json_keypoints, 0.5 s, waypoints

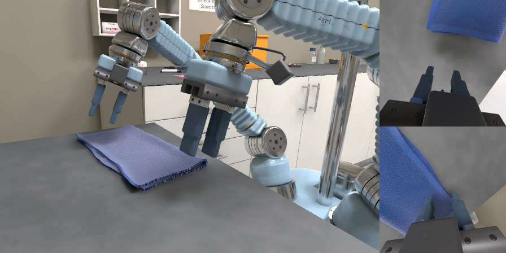R 644 -165 803, 41 -1 -91, 87 -29 39, 36. L 573 121 807, 29 -1 -96, -95 -12 -28, 36. Camera 794 441 954, -51 -81 -28, -85 53 2
{"right": {"points": [595.3, -163.6, 912.5, 620.1, -156.7, 792.0, 668.9, -173.2, 814.1]}, "left": {"points": [538.7, 122.3, 921.7, 546.4, 117.8, 798.9, 599.6, 124.6, 814.6]}}

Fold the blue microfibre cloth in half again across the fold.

{"right": {"points": [551.2, -21.0, 917.1, 582.5, -2.0, 799.4, 607.2, -50.9, 811.5]}, "left": {"points": [484.2, 201.0, 953.8, 475.6, 198.9, 830.9, 530.4, 205.6, 839.6]}}
